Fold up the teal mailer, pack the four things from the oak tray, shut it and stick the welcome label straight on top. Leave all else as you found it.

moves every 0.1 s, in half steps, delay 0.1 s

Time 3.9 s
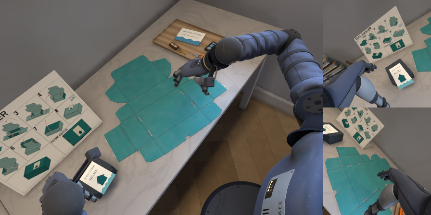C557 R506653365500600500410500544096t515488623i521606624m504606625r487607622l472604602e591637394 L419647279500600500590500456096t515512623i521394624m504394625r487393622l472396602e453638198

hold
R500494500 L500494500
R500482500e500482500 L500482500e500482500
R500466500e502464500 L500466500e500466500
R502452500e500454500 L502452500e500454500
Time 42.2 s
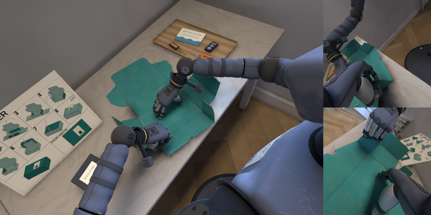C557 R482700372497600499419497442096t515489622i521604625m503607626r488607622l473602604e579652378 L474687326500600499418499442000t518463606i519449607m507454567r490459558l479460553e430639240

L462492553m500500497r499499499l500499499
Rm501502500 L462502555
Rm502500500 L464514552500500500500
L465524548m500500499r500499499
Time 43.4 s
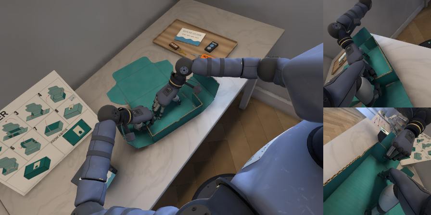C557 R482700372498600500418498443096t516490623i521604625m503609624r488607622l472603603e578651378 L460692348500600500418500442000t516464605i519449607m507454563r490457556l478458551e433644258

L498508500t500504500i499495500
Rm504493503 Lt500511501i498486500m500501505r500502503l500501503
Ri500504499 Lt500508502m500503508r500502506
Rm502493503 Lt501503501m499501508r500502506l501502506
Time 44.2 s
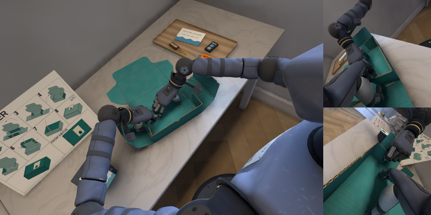C557 R482700372497600500418497442096t515490623i521607624m506609625r488607622l472603603e578652378 L460692348500600501418500442013t518473607i517433607m506456572r490459562l479460557e433643258

L477498527m500499507r500500502
Rm500491502 L456488554m500499505r500500502
Rm501491502 L445482571m500500502
Rm500490502 L446482573m500502497
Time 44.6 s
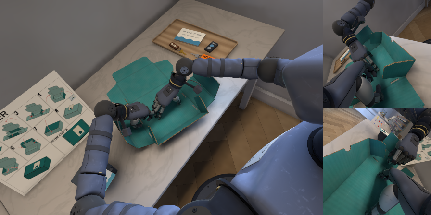C557 R482700372497600500418497442096t515489622i521605624m505608625r488607622l472603603e579652377 L455690354500600500418500442014t518473607i517433607m506456581r490460565l478460559e433643264

L451490567m500501496
L455500560m500501496
Rt504503501 L457508558
Rm500489502 L457510558m500500498
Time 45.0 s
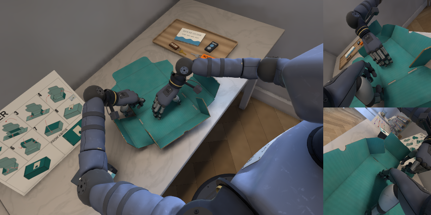C557 R482700372497600500419497442096t515489622i521605624m504608625r488607622l472603603e578652377 L444688368501600500418500442013t518473607i517433607m506457578r490460566l478460559e437639280

L467510546m500500498
L479512529
L487514517500500502500m500500499
Rm500489502 L488514513m500499499
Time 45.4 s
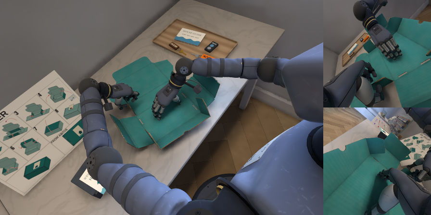C557 R481700372497600500419497442096t515489622i521605624m504607625r488607622l472603603e578652377 L438689377500600500418500442013t518473607i517433607m506457575r490460566l478460559e443635293

L492510510
hold
Rm500489502
hold
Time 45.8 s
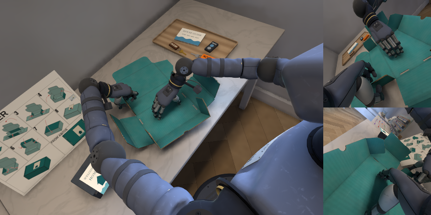C557 R481700372497600500419497442096t515489622i521605624m504607625r488607622l472603603e578652377 L437691379500600500418500443013t518473607i517433607m506456574r490460566l478460559e444634296

Rm500488502
hold
Rm500488503 L498504502
hold
L499504504
hold
